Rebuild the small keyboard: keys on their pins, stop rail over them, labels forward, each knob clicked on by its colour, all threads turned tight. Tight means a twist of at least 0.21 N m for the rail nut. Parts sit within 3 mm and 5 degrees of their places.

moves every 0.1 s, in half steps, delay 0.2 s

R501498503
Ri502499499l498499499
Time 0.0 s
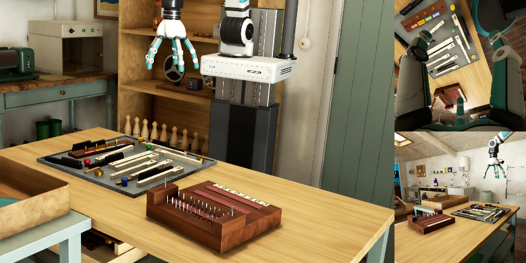C515 R479553660500600500589500454158t500410647i585472647m553573647r447573647l415472647e527442736

Ri510497495l490497495
Ri519494489l481494489
Ri518494489l482494489
Ri516495489l484495489
Ri512496491l488496491
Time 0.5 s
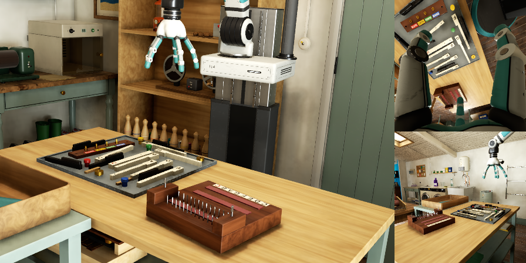C515 R479553660500600500589500454158t500410647i601467638m553573647r447573647l399467638e527442736

Ri507498494l493498494
Ri504499496l496499496
hold
R497502501500508500500t500504500m498497500r502497500
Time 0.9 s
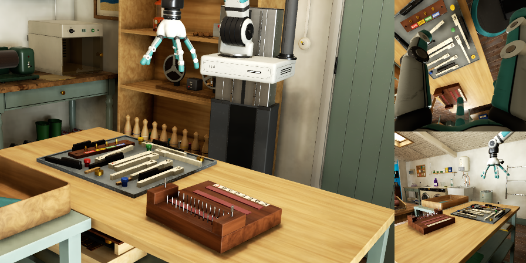C515 R479553660500600500589500454158t500410647i611464630m553573647r447573647l389464630e527442736

R493506496500522500500t500507500m496494500r504494500
R487510491500538500500t500510500m494492500r506492500
R484512488500552500500t500510500m494492500r506492500
R483516485498560499500t500509500m494492500r506492500
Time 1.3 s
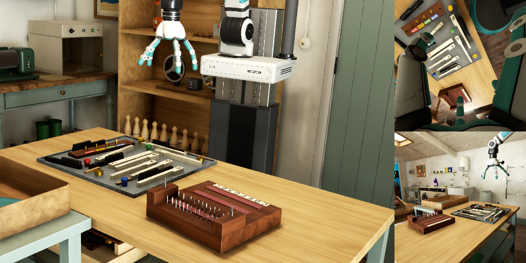C515 R477555658500600501577500436146t500419647i613464629m548566647r452566647l387464629e526443734

R482516482498564499500t500507500m494491500r506491500
R481516484500566500500t500505500m494491500r506491500
R481518484500566500500t500505500m494491500r506491500
R479518483499566502500t500506500m493491500r507491500
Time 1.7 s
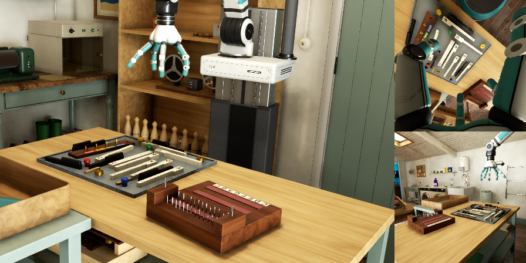C515 R474558655501600500543500410126t500427647i613464629m541557647r459557647l387464629e522445729

R481516484500566500500t500507500m493491500r507491500
R482516482500566500500t500508500m493491500r507491500
R481518484500568500500t500508500m493491500r507491500
R479518483499568502500t500508500m493491500r507491500
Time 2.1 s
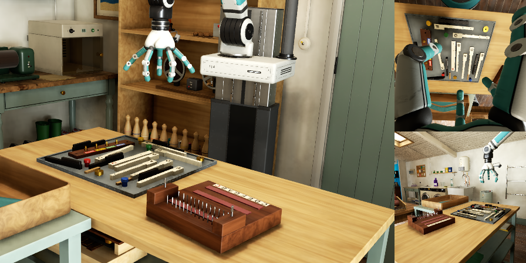C515 R469563650500600501488501401100t500437647i613464629m533545647r467545647l387464629e518448723

R480516481499566502500t500508500m493490500r507491500
R482516482498566499500t500509500m493490500r507490500
R481518484498566499500t500510500m493490500r507490500
R481518484500566500500t500510500m493490500r507490500
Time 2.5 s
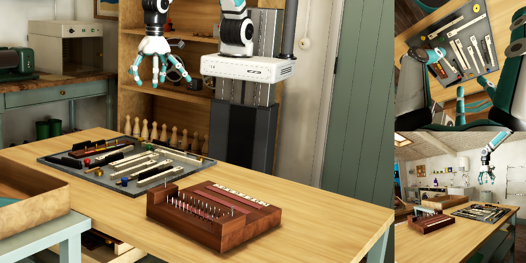C515 R465567645501600500440500420075t500447647i613464629m524534647r475534647l387464629e514452718

R482516482500566500500t500511500m493490500r507490500
R482516482499566502500t500511499m493490499r507490499
R481518484499566502500t500511499m493490499r507490499
R481518484500566500500t500511500m493491500r507490500
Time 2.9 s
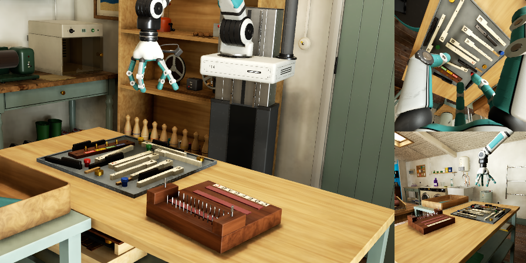C515 R460571641500600500409500459048t500460647i613464629m516522647r484523647l387464629e511456714

R482516482498566499500t500511500m497496500r503496500
R482516482498566499500t500511500m497496500r503496500
R481518484500566500500t500511500
R481518484500566500500t500504500m499498499r501498499
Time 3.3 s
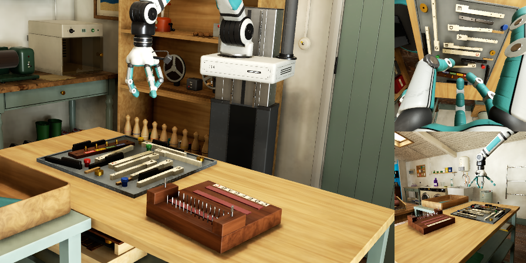C515 R457575637501600500400501502030t500472647i613464629m512516647r488516647l387464629e507460709

R481516484499564502500t500507496i499500501m495492496r506492496l501500501
R485514486499556502500t500502500i500500501m500499500r500499500l499500500
R487510489500544500500t500503501
R494506495500526500500r498503502
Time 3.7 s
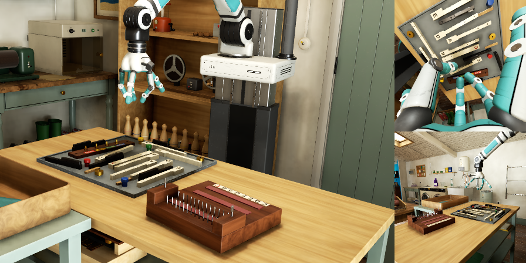C515 R453579633500600500412500547016t500480645i613464629m509511645r492511645l387463629e504465705

Rt500503499i499500501m498498499r502498499l502500501
Rt500501500i500500499m500501500r500501500l501500501
Rt500501500i500500499
Ri501500499
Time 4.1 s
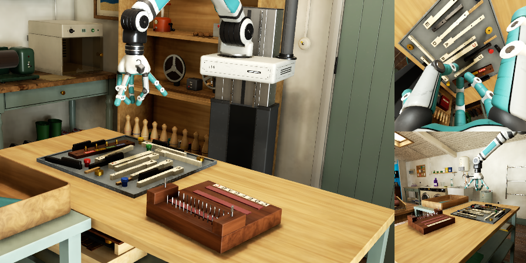C515 R452580632500600500418500557017t500482646i612464630m509513646r491513646l387463629e503466704

hold
hold
R500498504500502500500
hold
hold
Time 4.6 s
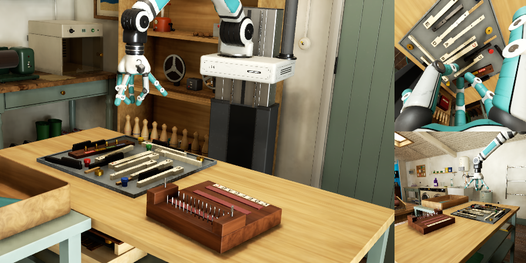C515 R452580632500600500418500558019t500482647i613463629m510514646r490514646l387463629e503466704

hold
R499502502
R499516502e498520499
R501532503e500536500
R501546503e498546499
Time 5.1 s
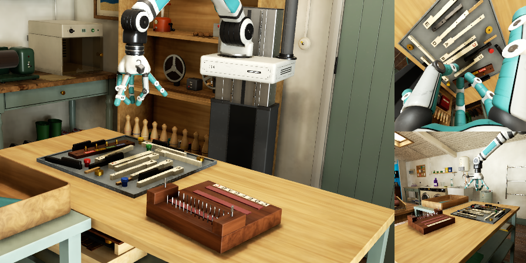C515 R452582632500600500418500558019t500482647i613463629m510514646r490514646l387463629e503468704

R499546502e497546496
R499544502e498544499
R501540503e500542500
R500534504e501540503
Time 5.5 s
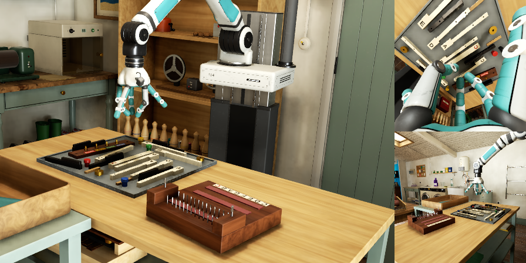C515 R452593632500600500418500558019t500482647i613463629m510514646r490514646l387463629e503477704

R501520503e503532504
hold
R499498502
hold
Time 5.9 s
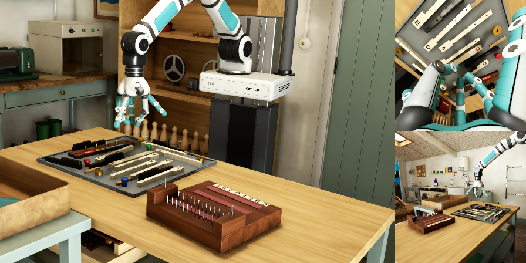C515 R452597632500600500418500558019t500482647i613463629m510514646r490514646l387463629e503484705

hold
hold
R502516501
R503538499
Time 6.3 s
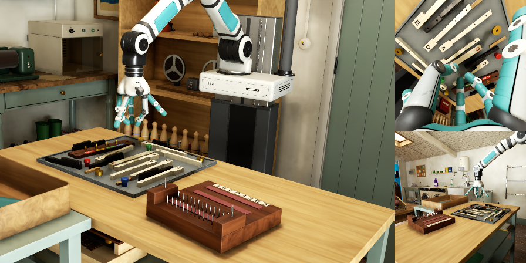C515 R452598632500600500418500558019t500482647i613463629m510514646r490514646l387463629e503484705

R502560501498498499500
R500574500
R501580503
R501576503
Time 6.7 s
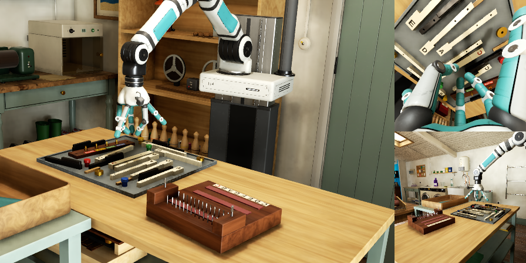C515 R452610632500600500418501557019t500482647i613463629m510514646r490514646l387463629e501489701

R501562503
R499544502
R499520502
hold
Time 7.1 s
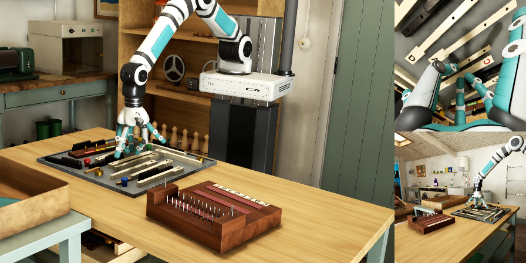C515 R452624632500600500418501557019t500482647i613463629m510514646r490514646l387463629e498496696

R501498503
hold
hold
R501510503
R501522503
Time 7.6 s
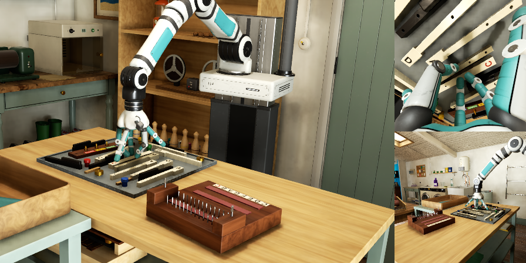C515 R452625632500600500418501557019t500482647i613463629m510514646r490514646l387463629e498496696

R501526503
R501522503
R501514503
Rm500505502r500505502
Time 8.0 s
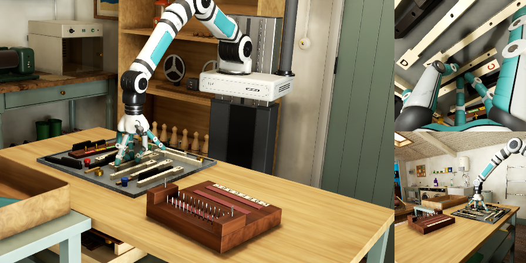C515 R452628632500600499418500557017t500482647i613463629m510512645r490512645l387463629e497499695

Rm501506503r499507503
Rm502507504r499508504
R499508506t500502500m501505503r500506503
R499510506t500505500m499501503r502502503
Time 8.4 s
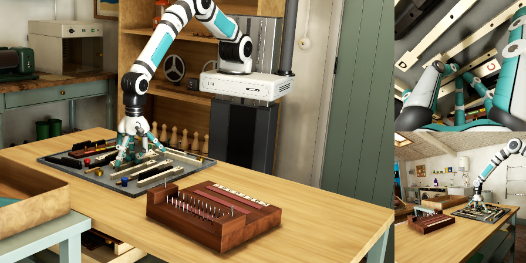C515 R453629632500600499418500557014t500482647i613463629m509510644r490510644l387463629e497499695

R499512506t500505500r502501502
Rt500505500m498501502
R500512504t500502499m500504502r500505502
Rt500512493i497501503m495497497r505497497l502501501
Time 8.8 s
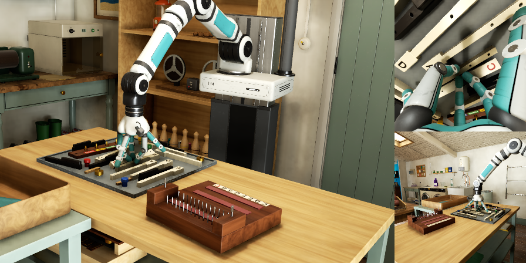C515 R453629632500600499418500557009t500485647i613463629m508507645r492508644l387463629e497499695

R499510506t500522484i494502505m490489490r511489490l504501504
R499506506t500529478i494502505m486483484r515483485l506502505
R499498506t500522484i494502505m488485487r512486488l506502505
R500486504i494502505r511485488l506502505
